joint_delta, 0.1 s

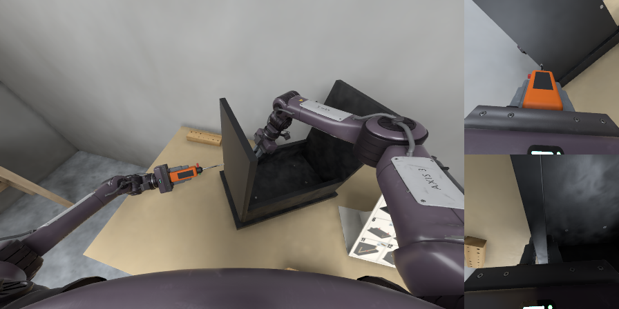R joints 86 22 -102 55 -69 29 19, 588 -100 876, -12 40 -91, -96 -29 0, 18. L joints 19 54 -42 76 -34 58 156, 498 197 868, 29 -96 0, -62 -19 -76, 42. Torso joints 725. Base. Head 0 50. Camera 128 6 1432, 64 0 -77, 0 -100 0

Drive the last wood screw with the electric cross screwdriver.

R487498501503512491507482 L497487507514508473505490 B500500500
